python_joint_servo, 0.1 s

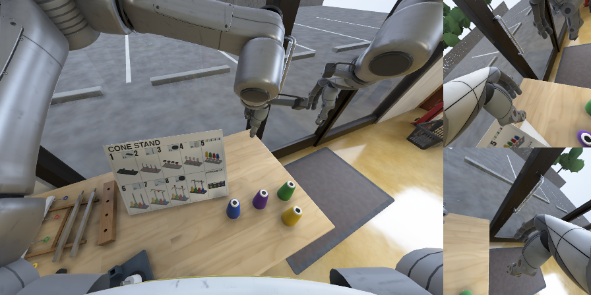R joints 108 92 -90 122 -99 71 -114, 524 -304 365, 0 -1 -100, 98 -17 0, 60, tips 12 12 134, 26 89 136, 7 89 135, -11 43 71. L joints 114 32 -83 106 -104 74 -92, 495 -114 329, 1 1 -100, -96 27 -1, 38, tips 14 -24 134, 26 -77 135, 7 -78 135, -11 -44 71. Torso joints 742. Base. Camera 135 -4 639, 67 -1 -75, -2 -100 0
right.servo_j([1.884, 1.607, -1.577, 2.134, -1.736, 1.246, -1.994])
right.gripper.move(0.060)
right.move_thumb(0.012, 0.012, 0.134)
right.move_index(0.026, 0.089, 0.136)
right.move_middle(0.007, 0.089, 0.135)
right.move_ring(-0.011, 0.043, 0.071)
left.servo_j([1.986, 0.555, -1.446, 1.855, -1.817, 1.297, -1.603])
left.gripper.move(0.038)
left.move_thumb(0.014, -0.024, 0.134)
left.move_index(0.026, -0.077, 0.135)
left.move_middle(0.007, -0.078, 0.135)
left.move_ring(-0.011, -0.044, 0.071)
torso.move(0.742)
base.move(0.000, 0.000, 0.000)

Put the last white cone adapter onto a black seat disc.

right.servo_j([1.885, 1.606, -1.577, 2.136, -1.736, 1.248, -1.992])
right.gripper.move(0.061)
right.move_thumb(0.012, 0.013, 0.134)
left.servo_j([1.987, 0.567, -1.451, 1.865, -1.816, 1.311, -1.578])
left.move_index(0.026, -0.078, 0.135)
left.move_ring(-0.011, -0.043, 0.071)
